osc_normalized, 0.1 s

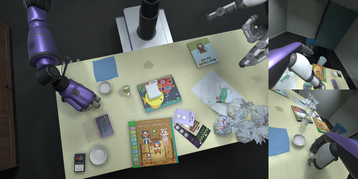R 705 -582 29, 0 0 -100, 70 71 0, 40, tips 26 49 217, 41 115 219, 11 115 219, -17 70 115, -37 68 104. L 740 44 602, 22 -76 -61, -95 -31 3, 168, tips 26 19 216, 41 -182 218, 11 -183 219, -18 -70 116, -37 -68 105. Camera 985 -352 1157, -24 6 -97, 22 98 0

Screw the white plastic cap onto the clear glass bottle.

[0.002, 0.005, -0.008, 0.000, 0.000, 0.000, 0.53, 0.000, 0.000, 0.000, 0.000, 0.000, 0.000, 0.000, 0.000, 0.000, 0.000, 0.000, 0.000, 0.000, 0.000, 0.000, 0.000, 0.000, 0.000, 0.000, 0.000, 0.000, -1.00, 0.000, 0.000, 0.000, 0.000, 0.000, 0.000, 0.000, 0.000, 0.000, 0.000, 0.000, 0.000, 0.000, 0.000, 0.000]
